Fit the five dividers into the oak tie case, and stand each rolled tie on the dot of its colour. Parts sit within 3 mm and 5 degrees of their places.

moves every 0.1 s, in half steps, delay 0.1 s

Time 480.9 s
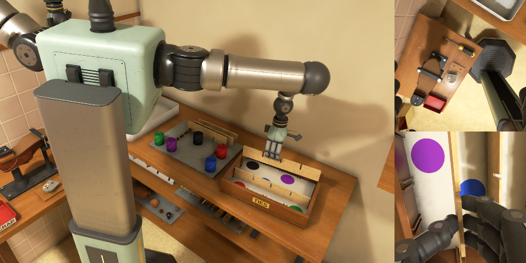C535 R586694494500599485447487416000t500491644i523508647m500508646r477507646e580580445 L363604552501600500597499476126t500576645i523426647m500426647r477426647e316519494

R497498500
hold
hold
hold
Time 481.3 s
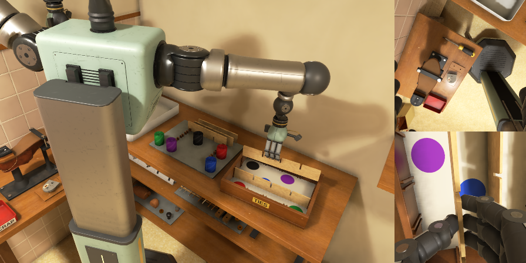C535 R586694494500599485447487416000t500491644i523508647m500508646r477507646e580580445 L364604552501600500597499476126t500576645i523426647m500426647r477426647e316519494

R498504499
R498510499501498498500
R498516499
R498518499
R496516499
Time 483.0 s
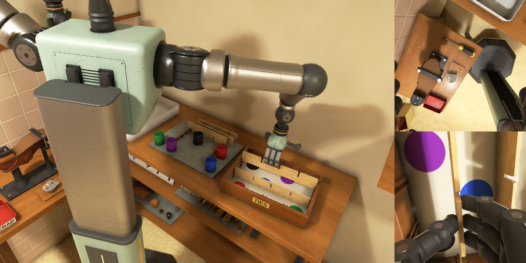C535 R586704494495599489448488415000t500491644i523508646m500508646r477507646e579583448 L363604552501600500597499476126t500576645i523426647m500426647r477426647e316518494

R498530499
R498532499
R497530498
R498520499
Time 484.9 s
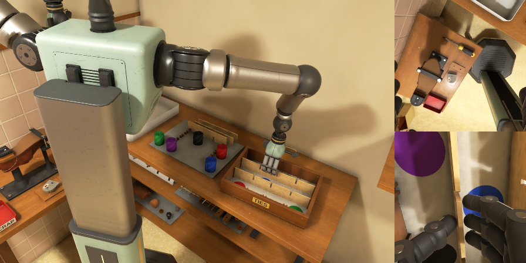C535 R586714494496599489448488415008t500486644i523513647m500513647r477512647e579587454 L363604552501600500597499476126t500576645i523426647m500426647r477426647e316518494

R498490499
R498478499
R497456500
R496430505
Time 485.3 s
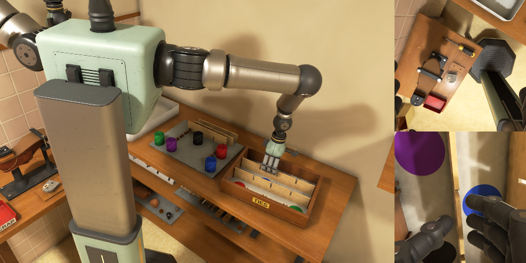C535 R586712494496599489448488415013t500484645i523515647m500514647r477514647e579586453 L364604552501600500597499476126t500576645i523426647m500426647r477426647e316518494

R482428529500502500500
R461448568499502502500
R444474598498502503500
R439490612496504502500e479506608
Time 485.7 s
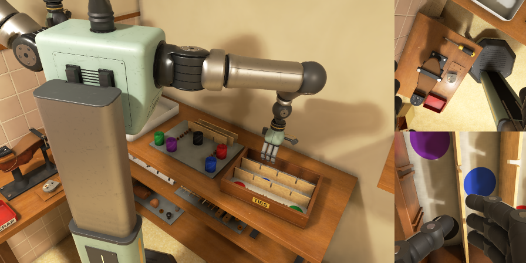C535 R582699501495599489447488416013t500484645i523515647m500514647r477514647e579582452 L363604551501600500597499476126t500576645i523426647m500426647r477426647e316518494

R439498612496504502500e470508617
R437496612498504503500
R439498606498504503500
R437498608499504502500
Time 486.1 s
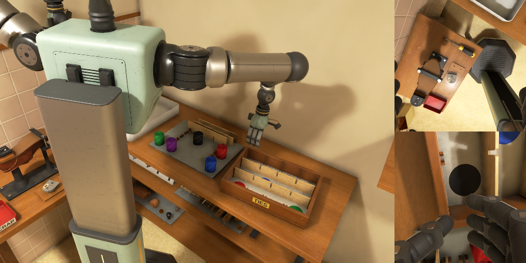C535 R570698526493599486445485418013t500484645i523515647m500514647r477514647e573584475 L363605552501600499597499476126t500576645i523426647m500426647r477426647e316518494

R439498609499504502500
R438498610498504503500
R444504602
R451518588499502502500
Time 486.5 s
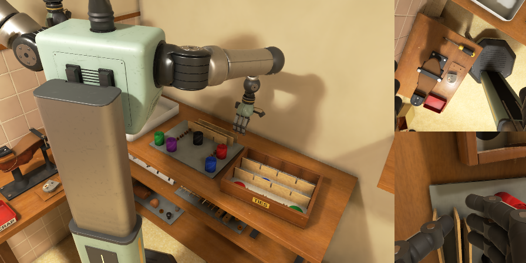C535 R557698550490598485443482420013t500484645i523515647m500514647r477514647e559589498 L363604552501600500597499476126t500576645i523426647m500426647r477426647e316518494

R465526559
R482528529
R498520506
R502510497
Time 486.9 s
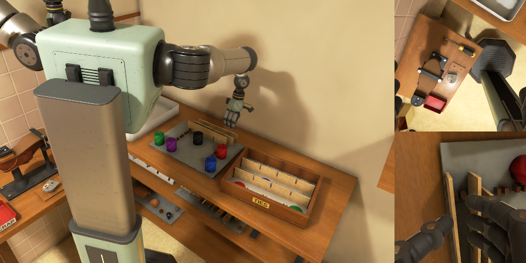C535 R549703565489598484442481421013t500484645i523515647m500514647r477514647e542595513 L363605552501600499597499476126t500576645i523426647m500426647r477426647e316519493

hold
hold
hold
hold
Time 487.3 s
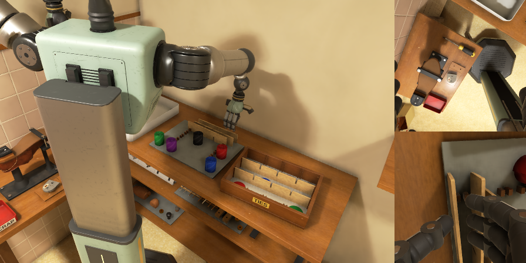C535 R550705565490598484442481420013t500484645i523515647m500514647r477514647e541597513 L363604552501600500597499476126t500576645i523426647m500426647r477426647e316519494

hold
R500496493
hold
hold
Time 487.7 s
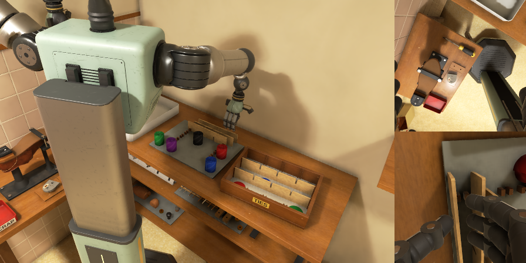C535 R549705565490598484442481420013t500484645i523515647m500514647r477514647e541596513 L363605552501600500597499476126t500576645i523426647m500426647r477426647e316519494

hold
hold
R500510497
R499522494
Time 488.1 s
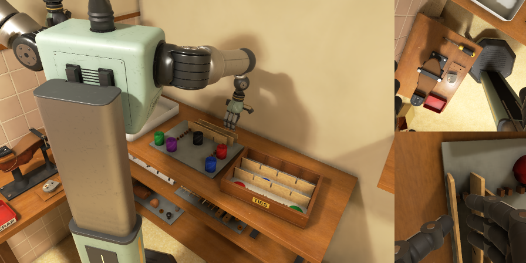C535 R550705565490598485442481420013t500484645i523515647m500514647r477514647e542596513 L363605552501600500597499476126t500576645i523426647m500426647r477426647e316519494

R497530493499500502500
R498530496
R500528497
R498522496
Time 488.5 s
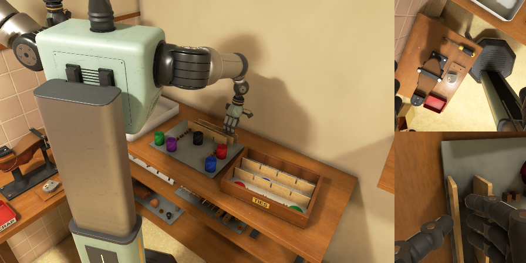C535 R550711564489598484443480421013t500484645i523515647m500514647r477514647e536602515 L363605552501600500597499476126t500576645i523426647m500426647r477426647e316519494

hold
R499502494
hold
hold
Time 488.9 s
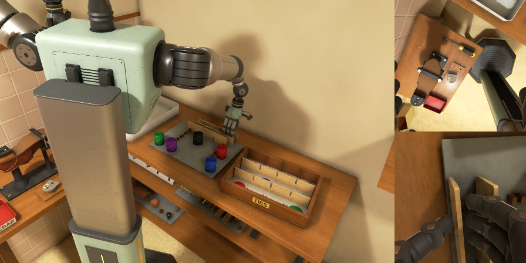C535 R550714564489598484443480421013t500484645i523515647m500514647r477514647e532605516 L363605552501600500597499476126t500576645i523426647m500426647r477426647e316519494

hold
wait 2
R499496494
hold
hold
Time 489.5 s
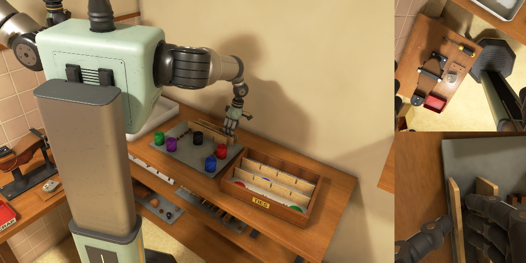C535 R550714564489598484442481421013t500484645i523515647m500514647r477514647e532605515 L363605552501600500597499476126t500576645i523426647m500426647r477426647e316519494

hold
Rt500503501i500496500m500496500r500496500
Rt500504501i500494500m500495500r500495500
Rt500504500m500495500r500495500
Rt500506500i500494500m500494500r500495500
Rt500506500i500494500m500494500r500495500
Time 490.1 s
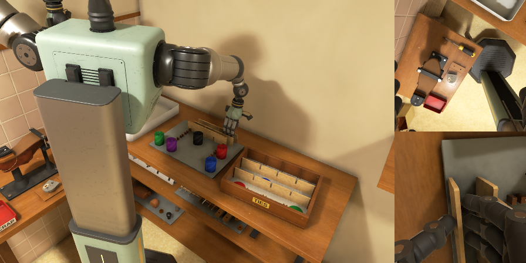C535 R550714564489598484442481421006t500486645i523510647m500510647r477510647e532605515 L363605552501600500597499476126t500576645i523426647m500426647r477426647e316519494

Rt500503500r500495500
Rt500511494i500494497m500494497r500494497
Rt500523486i500488493m500488493r500489493
Rt500532479i500484491m500484491r500484491
